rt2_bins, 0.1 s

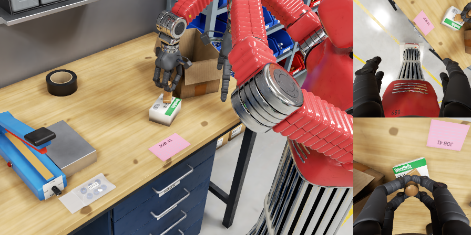R 509 -247 130, 0 0 -100, 59 80 0, 0, tips 19 -8 145, 18 5 144, -18 5 144, -18 -7 145. L 347 -5 331, 0 0 -100, 0 -100 0, 126, tips 18 74 147, 18 -74 147, -18 -74 147, -18 74 147. Camera 520 894 928, -4 -77 -63, -100 -1 7

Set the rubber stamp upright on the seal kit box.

0 127 127 123 128 128 128 255 128 128 128 128 128 128 128 128 128 128 128 128 128 128 128 128 128 128 0 128 128 128 128 128 128 128 128 128 128 128 128
